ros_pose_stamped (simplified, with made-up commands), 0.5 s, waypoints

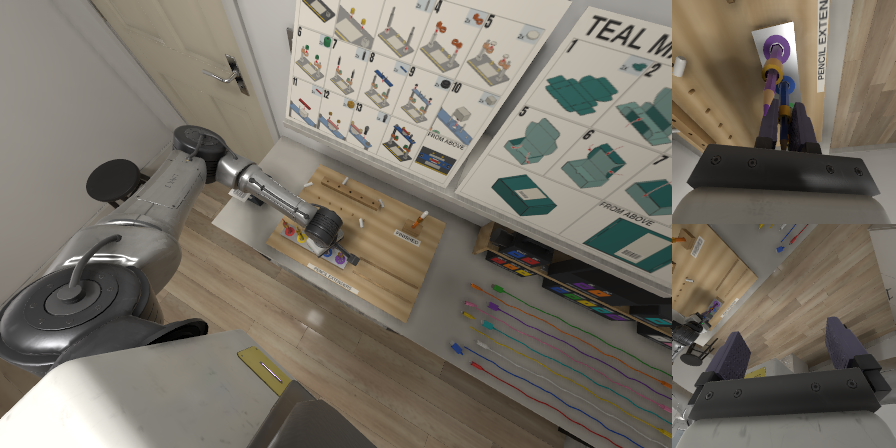R 300 -330 596, 0 0 -100, -39 -92 0, 94. L 339 173 126, 0 0 -100, -97 23 0, 16. Base. Head 37 69. Camera 205 34 813, 29 22 -93, 60 -80 0
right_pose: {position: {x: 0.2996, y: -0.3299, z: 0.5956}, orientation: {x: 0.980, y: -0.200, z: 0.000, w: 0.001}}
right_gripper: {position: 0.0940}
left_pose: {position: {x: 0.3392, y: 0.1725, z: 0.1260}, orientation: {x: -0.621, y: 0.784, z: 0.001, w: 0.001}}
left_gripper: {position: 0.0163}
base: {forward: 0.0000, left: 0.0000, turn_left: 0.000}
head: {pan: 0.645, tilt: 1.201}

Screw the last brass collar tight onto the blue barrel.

right_pose: {position: {x: 0.2996, y: -0.3300, z: 0.5959}, orientation: {x: 0.980, y: -0.200, z: 0.000, w: 0.001}}
left_pose: {position: {x: 0.3389, y: 0.1726, z: 0.1259}, orientation: {x: -0.116, y: 0.993, z: 0.001, w: 0.001}}
left_gripper: {position: 0.0000}
base: {forward: 0.0000, left: 0.0001, turn_left: 0.000}
